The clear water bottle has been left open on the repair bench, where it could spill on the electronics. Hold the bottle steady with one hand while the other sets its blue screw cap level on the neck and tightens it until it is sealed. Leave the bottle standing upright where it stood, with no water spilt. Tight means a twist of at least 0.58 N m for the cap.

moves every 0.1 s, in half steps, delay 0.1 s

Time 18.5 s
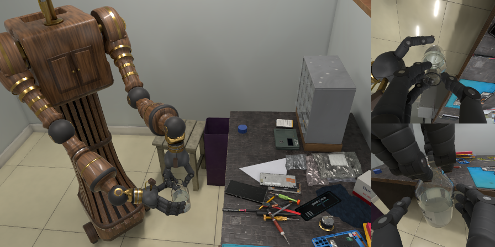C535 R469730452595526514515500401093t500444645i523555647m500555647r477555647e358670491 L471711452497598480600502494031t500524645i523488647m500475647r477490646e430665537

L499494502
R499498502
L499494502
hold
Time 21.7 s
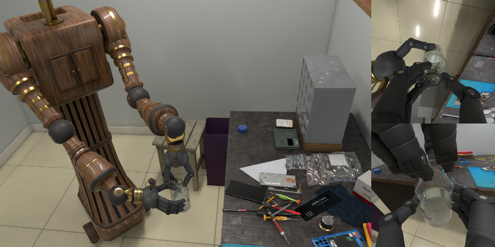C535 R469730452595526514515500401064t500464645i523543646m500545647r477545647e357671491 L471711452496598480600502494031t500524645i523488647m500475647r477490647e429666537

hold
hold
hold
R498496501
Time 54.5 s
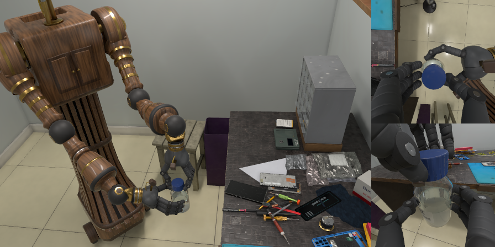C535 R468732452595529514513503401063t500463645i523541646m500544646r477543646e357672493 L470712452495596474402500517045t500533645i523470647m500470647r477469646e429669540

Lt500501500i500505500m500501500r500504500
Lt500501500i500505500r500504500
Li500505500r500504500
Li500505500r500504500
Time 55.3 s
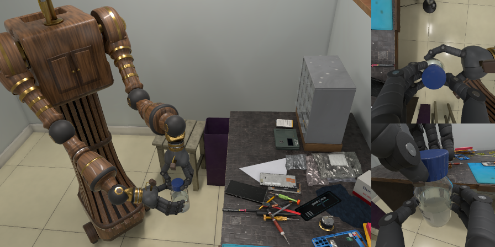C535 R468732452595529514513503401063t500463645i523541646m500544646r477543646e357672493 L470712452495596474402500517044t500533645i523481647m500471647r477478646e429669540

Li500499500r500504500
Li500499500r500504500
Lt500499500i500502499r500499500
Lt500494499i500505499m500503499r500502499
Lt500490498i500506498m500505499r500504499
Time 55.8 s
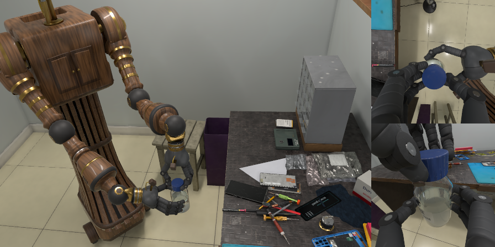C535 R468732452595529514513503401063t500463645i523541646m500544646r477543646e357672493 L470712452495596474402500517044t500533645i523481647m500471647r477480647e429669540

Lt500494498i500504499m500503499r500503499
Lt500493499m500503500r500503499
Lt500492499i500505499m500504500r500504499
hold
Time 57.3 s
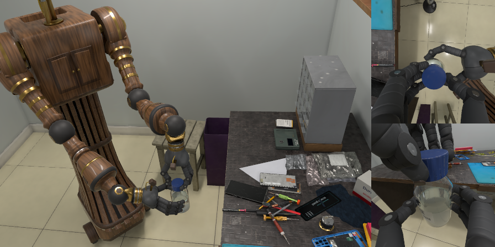C535 R468732452595529514513503401064t500463645i523542647m500545646r477544646e357672493 L470712452495596474402500517041t500531645i523482647m500473647r477482646e429669540

Rt500497500i500502500m500502500r500502500 L502498501t500490498i500506498m500505499
R491494498t500497500i500503500m500503500r500503500 Lt500491498
R484494500t500489500i500508500m500507500r500507500 L502494501
R473492499t500479499i500515500m500515500r500515500 L506494507500496500500i500505498
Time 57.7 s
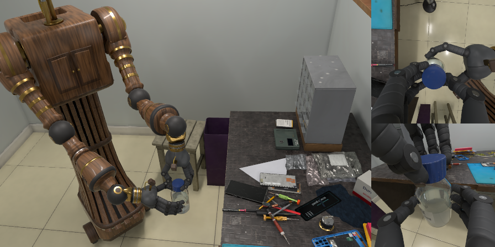C535 R467731452595529513513503401070t500459645i523545647m500547646r477547646e356674494 L471712452495597474402500517041t500531645i523482647m500472647r477482646e429669540

R462490496t500479499i500518499m500515500r500516500 L511492511500494500500
R451486495t500484499i500513499m500512500r500512500 L518490522499490498500
R447482494t500490500m500505500r500505500 L529490531499482498500
R449482495t500495500i500502500m500501500r500501500 L538490541500476500500
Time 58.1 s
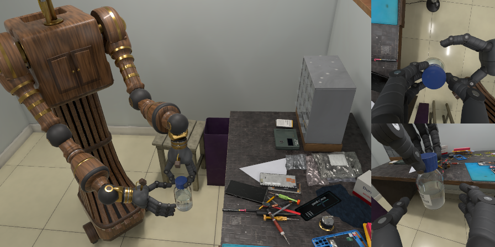C535 R458729451595530513513503401106t500439645i523562646m500563647r477563647e348681500 L474712456498597474401500511041t500531645i523482647m500472647r477482646e430670541

R455486496t500497500 L549488551500472500500
R464488497 L557492559500468500500
R472490497 L563490564500464500500t500490498m500506499
R481494497 L563492566500464500500t500489497i500506498
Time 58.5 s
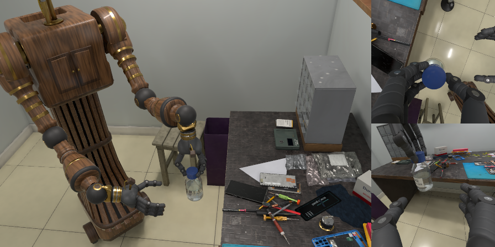C535 R449726449595530513513503401110t500436645i523563647m500563647r477563647e340687504 L486711467503597474401500488041t500531645i523482647m500472647r477482646e435674549

R487496499 L565492565500464500500t500487497i500507498m500507498r500505498
L565496565500464500500r500506498
L565496565500464500500t500486497i500508498m500508498
L563496564500464500500
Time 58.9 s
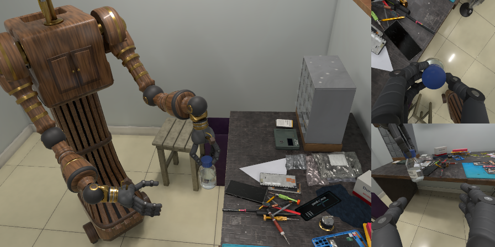C535 R447725449595529514513503401110t500435645i523563647m500563647r477563647e338688505 L501710481510597476408500461041t500531645i523482647m500473647r477482646e442677559

L565496563502464499500
L565496563502464499500
L565496563499464498500
L563496564499464498500
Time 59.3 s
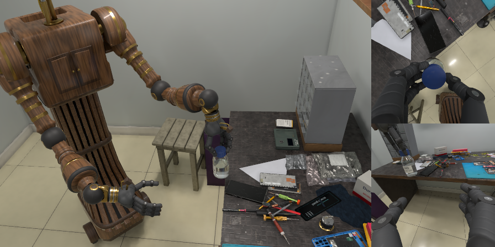C535 R447725449595529514513503401110t500435645i523563647m500563647r477563647e338688505 L516710495516597480422500437040t500531645i523483647m500473647r477482646e451676568

L565494565500464500500
L565494565500464500500
L565496563500464500500
L565496563499464498500
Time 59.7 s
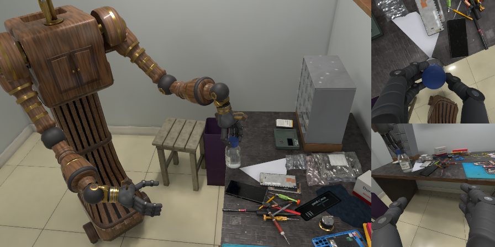C535 R447725449595529514513503401110t500435645i523563647m500563647r477563647e338688505 L530710509521597485443500418040t500531645i523483647m500473647r477482646e459673577

L565494563501464498500
L565494565502470499500
L568494569500480500500
R498498501 L571496572500490500500
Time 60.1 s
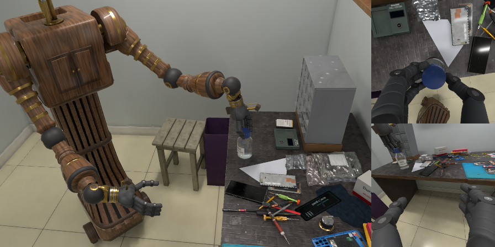C535 R447725449595529514513503401110t500435645i523563647m500563647r477563647e338688505 L546710524524597491464501407040t500531645i523483647m500473647r477482646e466668583

L571496570
L566498567499500498500
L557500559
L543510544
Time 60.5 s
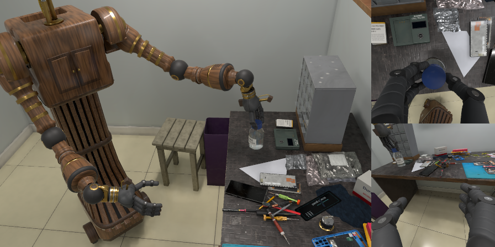C535 R447725449595529514513503401110t500435645i523563647m500563647r477563647e338688505 L561711539524597492467500406040t500531645i523483647m500473647r477482646e473661588

L528520528
L512522513
L503514505
L498508501
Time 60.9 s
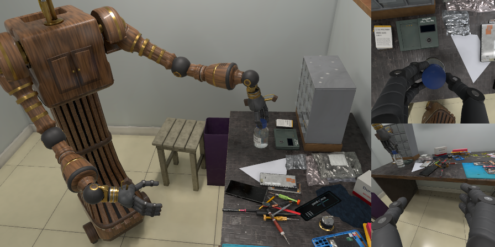C535 R447725449595529514513503401110t500435645i523563647m500563647r477563647e338688505 L567715544524597492467500406040t500531645i523483647m500473647r477482646e476657588

L498504501
L498502501
L498504501
hold
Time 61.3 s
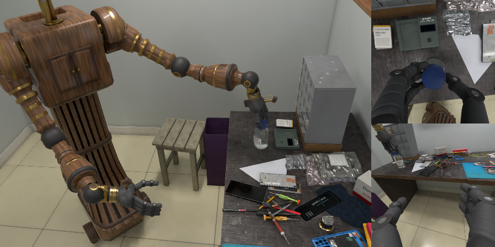C535 R447725449595529514513503401110t500435645i523563647m500563647r477563647e338688505 L567716544525596492467501406040t500531645i523483647m500473647r477482646e476657588

hold
hold
hold
hold
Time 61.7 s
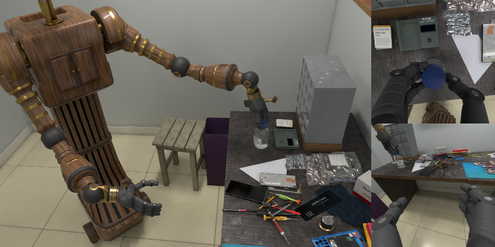C535 R447725449595529514513503401110t500435645i523563647m500563647r477563647e338688505 L567716544525596492467501406040t500531645i523483647m500473647r477482646e476657588

R502500499
hold
hold
hold
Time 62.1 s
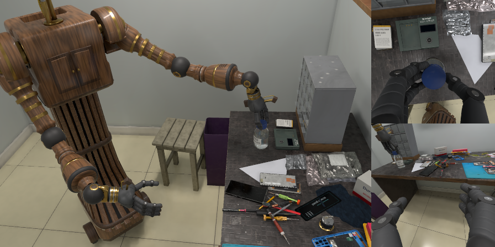C535 R447725449595529514513503401110t500435645i523563647m500563647r477563647e338688505 L567716544525596492467501406040t500531645i523483647m500473647r477482646e476657588

L498504499t500493498i500504498m500504499r500503499
Lt500499500i500501500m500501500r500501500
L498502501t500502500i500498500m500498500r500498500
L498500501t500503500i500497500m500497500r500497500
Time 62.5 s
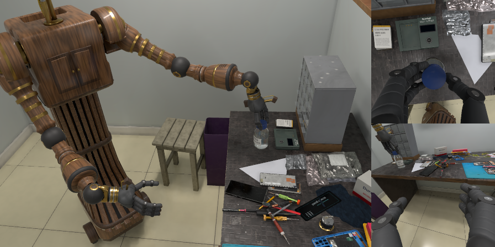C535 R447725449595529514513503401110t500435645i523563647m500563647r477563647e338688505 L567716544525596492467501406041t500531645i523482647m500472647r477482646e476657587

L496494501t500504500i500496500m500496500r500496500
L492484502t500508500i500488500m500493500r500487500
L491464505t500515500i500478499m500485500r500476500
L487448506t500521500i500466498m500479500r500474501
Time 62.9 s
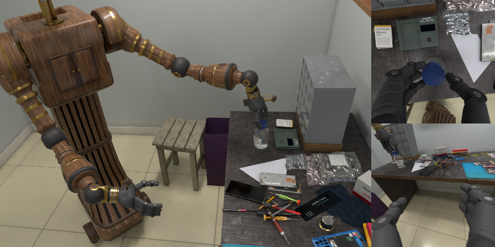C535 R447725449595529514513503401110t500435645i523563647m500563647r477563647e338688505 L566715544525597492467501406050t500535645i523477647m500468647r477477646e476657589

L485442506t500515500i500474498m500485500r500479500
L485442504t500507499i500487499
L487450506i500499500
L489462505
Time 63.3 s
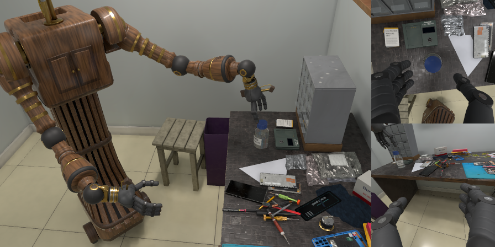C535 R447725449595529514513503401110t500435645i523563647m500563647r477563647e338688505 L563702545525596492467501406085t500552645i523447646m500450647r477451647e476658594

L492474502
L496484501
L500492500i500501500
L500496500
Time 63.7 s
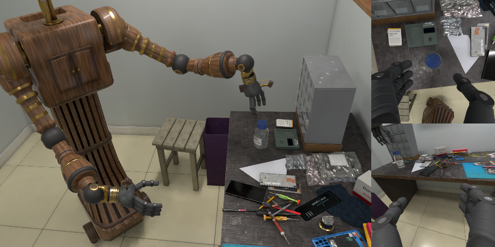C535 R447725449595529514513503401110t500435645i523563647m500563647r477563647e338688505 L561697546525596492467501406084t500552644i523449646m500450647r477450647e476657597

hold
hold
hold
hold
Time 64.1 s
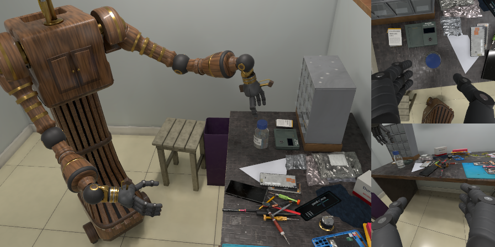C535 R447725449595529514513503401110t500435645i523563647m500563647r477563647e338688505 L561697546525597492467501406084t500551644i523449646m500450647r477450647e476657597

hold
hold
hold
hold
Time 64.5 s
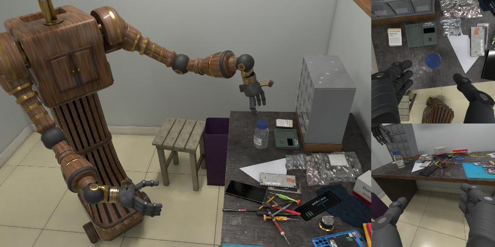C535 R447725449595529514513503401110t500435645i523563647m500563647r477563647e338688505 L561697546525597492467501406084t500551644i523449646m500450647r477450647e477657597

done
